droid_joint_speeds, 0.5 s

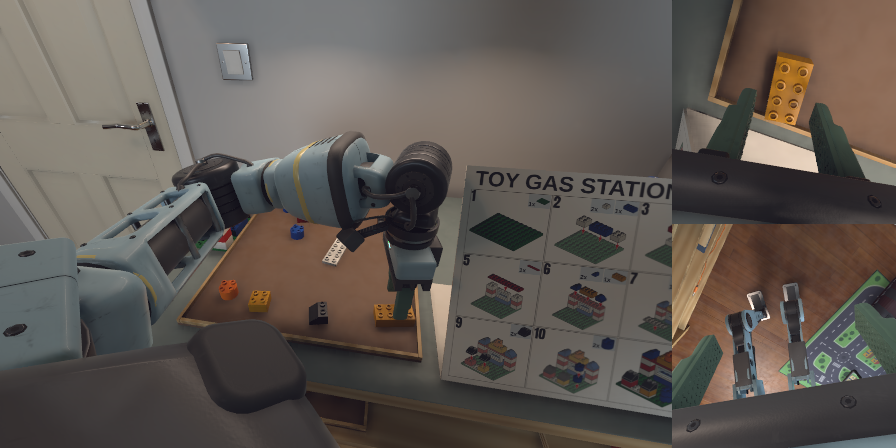R joints 139 39 -79 129 -64 97 -86, 339 -135 178, 0 0 -100, 0 -100 0, 110. L joints 107 56 -68 117 -91 104 -157, 454 270 63, -1 0 -100, 59 81 0, 45. Torso joints 366. Base. Head 53 34. Camera 182 70 426, 50 66 -57, 80 -60 0

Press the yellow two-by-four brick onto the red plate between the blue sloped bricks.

[0.00, 0.00, 0.00, 0.00, 0.00, 0.00, 0.00, 0.00, -0.11, 0.01, -0.05, -0.01, -0.12, -0.11, -0.04, 0.59, 0.000, 0.000, 0.000, 0.000, 0.00, 0.00]
